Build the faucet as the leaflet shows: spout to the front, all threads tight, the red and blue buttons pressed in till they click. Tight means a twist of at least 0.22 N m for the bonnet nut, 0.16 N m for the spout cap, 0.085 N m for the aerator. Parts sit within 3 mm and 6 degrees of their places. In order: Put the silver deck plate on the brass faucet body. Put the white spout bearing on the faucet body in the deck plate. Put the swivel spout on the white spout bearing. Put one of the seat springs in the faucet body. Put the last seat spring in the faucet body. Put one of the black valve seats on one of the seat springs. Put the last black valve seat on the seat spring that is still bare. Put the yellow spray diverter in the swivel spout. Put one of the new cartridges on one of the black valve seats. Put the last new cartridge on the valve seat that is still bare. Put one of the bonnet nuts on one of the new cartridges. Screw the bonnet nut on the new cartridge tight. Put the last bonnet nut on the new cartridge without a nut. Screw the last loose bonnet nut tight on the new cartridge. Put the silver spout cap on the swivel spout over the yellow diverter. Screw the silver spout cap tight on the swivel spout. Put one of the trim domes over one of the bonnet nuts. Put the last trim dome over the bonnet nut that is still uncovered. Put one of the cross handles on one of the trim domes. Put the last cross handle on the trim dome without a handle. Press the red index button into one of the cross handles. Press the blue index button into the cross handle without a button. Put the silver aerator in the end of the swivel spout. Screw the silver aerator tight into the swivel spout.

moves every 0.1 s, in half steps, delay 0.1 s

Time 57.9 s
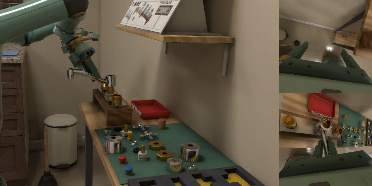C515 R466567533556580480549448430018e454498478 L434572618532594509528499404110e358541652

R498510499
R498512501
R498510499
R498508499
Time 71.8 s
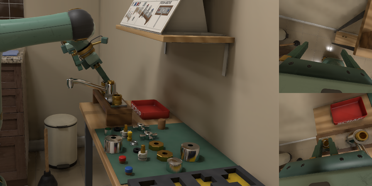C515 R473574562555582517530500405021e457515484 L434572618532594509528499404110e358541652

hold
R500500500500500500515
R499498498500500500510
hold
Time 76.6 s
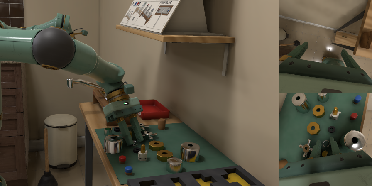C515 R503598462539581457427500432030e454525425 L434572618533594509528499404110e358541652

hold
R498494501
hold
R500498500500500500470
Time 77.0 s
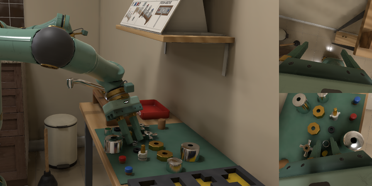C515 R503597462539582458427500432030e454525424 L434572618533594509528499404110e358541652

hold
hold
R498500501
hold
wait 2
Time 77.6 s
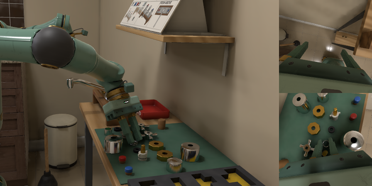C515 R503597462539582458427500432022e454525424 L434572618532594509528499404110e358541652

R499484498
R498464501500498500500
R497444505500488500500
R493434512500478500500
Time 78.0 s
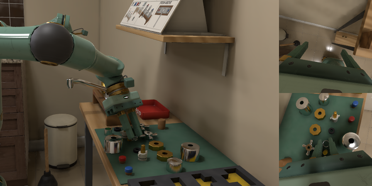C515 R503593462539582458427500432022e453523424 L434572618532594509528499404110e358541652

R481442535500468500500
R470460561498458501500
R463476580498448501500e503480512
R457482590500440500500e503484512
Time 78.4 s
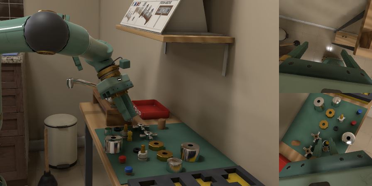C515 R498581473550582471450500413022e451516421 L434572618532594509528499404110e358541652

R456478592502436499500e502490508
R456472592502436499500e502490508
R458468591500438500500e504486515
R461468588501444502500e506484521
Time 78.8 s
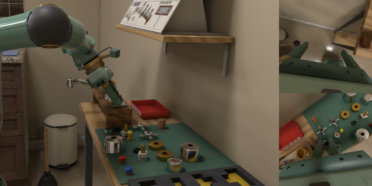C515 R489576490558581494490500400022e452513424 L434572617532594509528499404110e358541652

R466478575501458502500
R472488560502470499500
R477496544502480499500
R484500532501488502500
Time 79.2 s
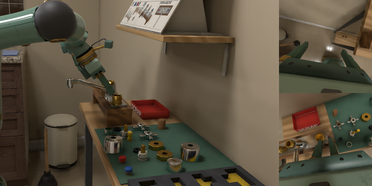C515 R482571507556582513523499403022e454510430 L434572618532594509528499404110e358541652

R491502519500494500500
R496502507502496499500
R498500501
R499498498500500500500
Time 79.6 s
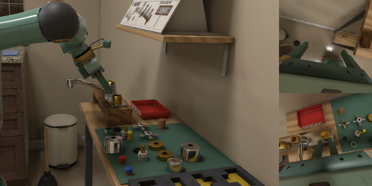C515 R479572512555582517530500405022e455511432 L434572618532594509528499404110e358541652

hold
hold
hold
R516500504
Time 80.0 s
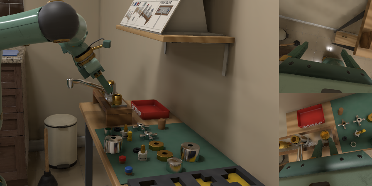C515 R480572512555582517530500404022e455511432 L434572618533594509528499404110e358541652

R530502510
R535502513
R532502511
R520502505
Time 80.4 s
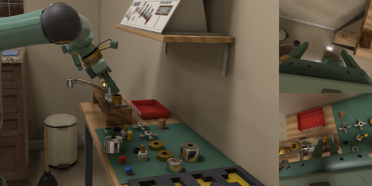C515 R486572514555582517530500404022e456512434 L434572618532594509528499404110e358541652

R504504501
R500506500
R498506501
hold
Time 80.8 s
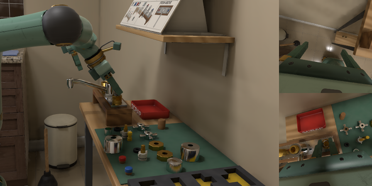C515 R488574514555582517530500404022e457513435 L434572618533594509528499404110e358541652

hold
R499500498
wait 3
R498498501501502502514
R498498501501502502510
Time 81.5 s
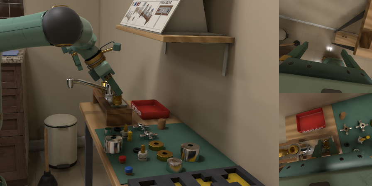C515 R488574514555582517529500404022e457513434 L434572618532594509528499404110e358541652

R500498500500500500500
hold
R499492498
R499480498
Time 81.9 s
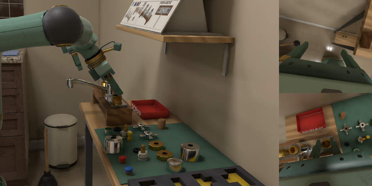C515 R488574514555582517529500404032e457513435 L434572618532594509528499404110e358541652

R500474492500498500500
R501478481500496500500
R502488464500492500500
R500502444500486500500
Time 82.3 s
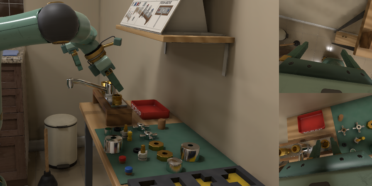C515 R488569511554582518531500405032e455512432 L434572618533594509528499404110e358541652

R500522435500482500504e463518423
R500544437500480500500
R501560446500480500500
R503570453500480500500
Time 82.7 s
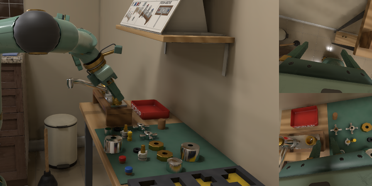C515 R488576498551582525544500410032e448516416 L434572617533594509528499404110e358541652

R503562466500484500500
R502540479500490500500
R500522487
R498510494500498500500
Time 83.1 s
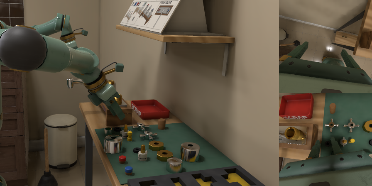C515 R489588491548582531553500415036e443524408 L434572618533594509528499404110e358541652

hold
hold
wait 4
R500514500
R501530502
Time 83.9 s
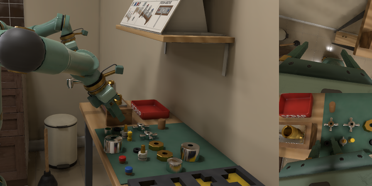C515 R489589491548582531554500416036e442525407 L434572618533594509528499404110e358541652

R501538502502498499500
R500536500
R500526500
R500514500e503500503
